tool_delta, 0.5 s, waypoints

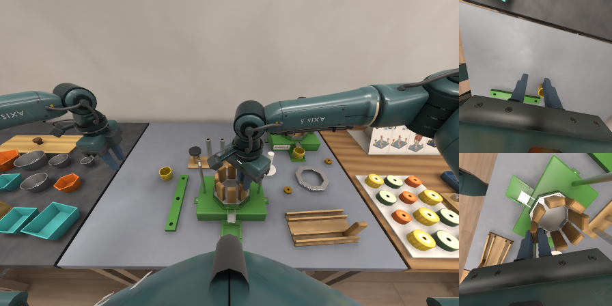R 41 383 283, 0 100 0, -70 0 72, 11. L -355 376 363, 0 100 0, 1 0 100, 31. Base. Head 0 43. Camera 526, 0 68 73, 100 0 0

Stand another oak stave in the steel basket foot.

R500500511500500500489 L500500500
